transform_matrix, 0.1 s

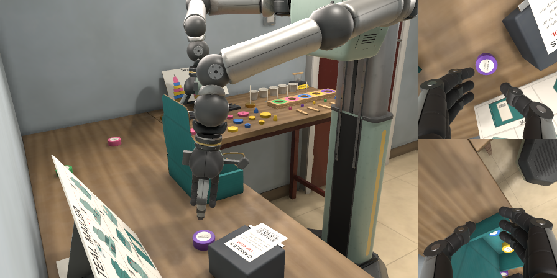R 519 -178 156, 14 9 -99, -86 51 -7, 38, tips 0 -28 145, 23 27 146, 0 27 146, -23 27 146. L 730 280 104, 15 1 -99, 52 85 9, 42, tips 0 30 145, 23 -29 146, 0 -29 146, -23 -29 146. Base. Camera 1042 947 566, -42 -83 -37, -88 47 -5
right matrix: -0.497 -0.856 0.139 0.519 -0.855 0.511 0.089 -0.178 -0.147 -0.075 -0.986 0.156; gripper: 0.038; thumb: 0.000 -0.028 0.145; index: 0.023 0.027 0.146; middle: 0.000 0.027 0.146; ring: -0.023 0.027 0.146
left matrix: -0.841 0.518 0.154 0.730 0.525 0.851 0.007 0.280 -0.127 0.086 -0.988 0.104; gripper: 0.042; thumb: 0.000 0.030 0.145; index: 0.023 -0.029 0.146; middle: 0.000 -0.029 0.146; ring: -0.023 -0.029 0.146
base: 0.000 0.000 0.000

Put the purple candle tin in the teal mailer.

right matrix: -0.497 -0.856 0.139 0.519 -0.855 0.511 0.088 -0.178 -0.146 -0.076 -0.986 0.156; ring: -0.023 0.027 0.147
left matrix: -0.841 0.518 0.156 0.730 0.521 0.853 -0.029 0.281 -0.148 0.057 -0.987 0.099; gripper: 0.048; thumb: 0.000 0.033 0.145; index: 0.023 -0.031 0.146; middle: 0.000 -0.031 0.146; ring: -0.023 -0.031 0.146
